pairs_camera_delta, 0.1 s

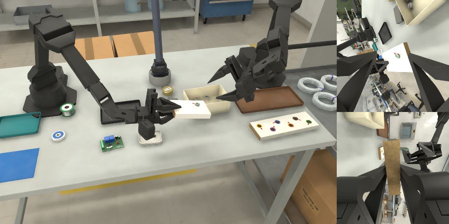R 30 -6 888, 96 -5 28, 12 -82 -56, 17. L 152 -73 895, -78 32 54, 52 82 26, 57. Camera 1562, 0 -76 -65

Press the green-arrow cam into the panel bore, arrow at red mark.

R: position x=-3 y=-4 z=+2 rotation rx=+0.6 ry=+3.7 rz=-1.7 grip=-10 | L: position x=+13 y=-5 z=+4 rotation rx=+4.0 ry=-11.6 rz=+2.6 grip=+5
